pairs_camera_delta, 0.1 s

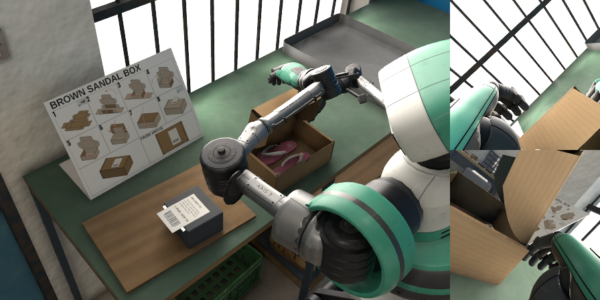R 243 -103 1561, -50 74 44, -79 -18 -58, 60, tips 15 9 124, 21 84 125, 4 84 126, -13 85 122, -27 87 109. L 176 -162 1321, -17 45 88, 38 85 -36, 59, tips 15 -10 124, 21 -84 125, 4 -84 125, -13 -85 121, -28 -87 109. Base. Camera 1867, 1 -73 -69

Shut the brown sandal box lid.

R: position x=+0 y=+0 z=+0 grip=-1 thumb thumb_x=+0 thumb_y=+1 thumb_z=+0 middle middle_x=+0 middle_y=+0 middle_z=+0 ring ring_x=+0 ring_y=+0 ring_z=+0 | L: position x=+6 y=+18 z=+5 rotation rx=-2.0 ry=+0.0 rz=-1.4 grip=+2 thumb thumb_x=+1 thumb_y=+2 thumb_z=+0 index index_x=+0 index_y=+0 index_z=+0 middle middle_x=+0 middle_y=+0 middle_z=+0 ring ring_x=+0 ring_y=+0 ring_z=+0 little little_x=+0 little_y=+0 little_z=+0 | base forward=+0 left=+0 turn_left=+0.0
